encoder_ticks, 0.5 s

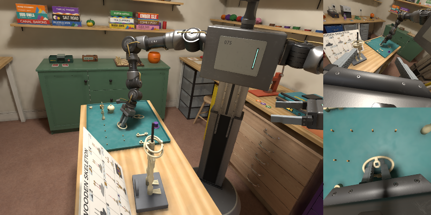R joints 47 80 -121 103 9 -35 -61, 298 -590 35, 41 -23 -89, -50 -87 -1, 19. L joints 85 56 -86 97 -31 52 -116, 527 182 467, -13 -95 -28, -99 13 0, 110. Torso joints 875. Base. Camera 1179 77 726, -81 -36 -45, -44 89 8
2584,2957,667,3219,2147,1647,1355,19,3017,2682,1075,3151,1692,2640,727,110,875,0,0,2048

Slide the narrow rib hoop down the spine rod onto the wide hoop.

2700,2919,775,3297,1857,1551,1500,10,3017,2683,1075,3153,1693,2639,727,110,875,0,0,2048
